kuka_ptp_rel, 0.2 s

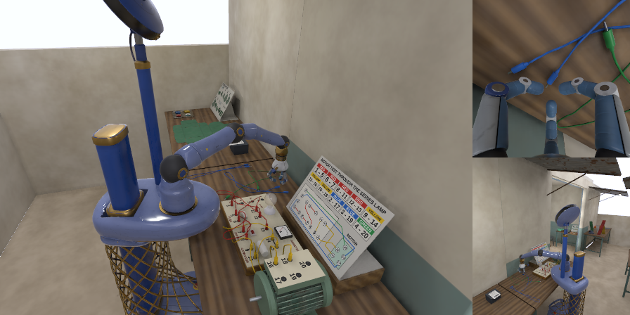R joints -51 76 -26 46 28 63 -90, 533 417 44, 0 -1 -100, -52 86 -1, 28, tips 0 -22 133, 19 11 133, -19 11 133. Torso joints 585. Base. Camera 338 -886 909, -4 88 -48, 100 4 1

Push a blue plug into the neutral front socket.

PTP_REL {A1 -0.07, A2 0.22, A3 0.61, A4 0.86, A5 -0.34, A6 -1.15, A7 -2.22}
GRIP(28.1)
